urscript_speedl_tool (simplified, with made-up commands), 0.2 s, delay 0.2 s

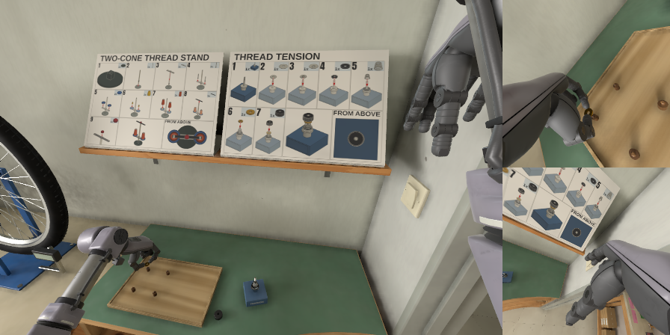R 239 77 273, 0 100 0, 43 0 90, 96, tips 15 -12 123, 26 105 124, 5 106 125, -16 106 122, -40 102 103. L -385 650 543, 0 100 0, -57 0 -82, 4, tips 16 -31 108, 22 -57 109, 5 -44 65, -12 -41 58, -27 -38 53. Base. Head 25 25. Camera 688, 0 43 91, 100 0 0

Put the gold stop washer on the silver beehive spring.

right: speedl(in_tool([0.000, 0.000, 0.000, 0.00, 0.00, 0.00]), a=5)
right: rq_move(0)
right: set_thumb([0.000, 0.000, 0.000])
right: set_index([0.000, 0.000, 0.000])
right: set_middle([0.000, 0.000, 0.000])
right: set_ring([0.000, 0.000, 0.000])
right: set_little([0.000, 0.000, 0.000])
left: speedl(in_tool([0.194, -0.084, -0.043, 0.00, -0.01, 0.14]), a=5)
left: rq_move(254)
left: set_thumb([0.000, 0.000, 0.000])
left: set_index([0.000, 0.000, 0.000])
left: set_middle([0.000, 0.000, 0.000])
left: set_ring([0.000, 0.000, 0.000])
left: set_little([0.000, 0.000, 0.000])
set_base([0.000, 0.000, 0.00])
set_head([0.00, 0.00])
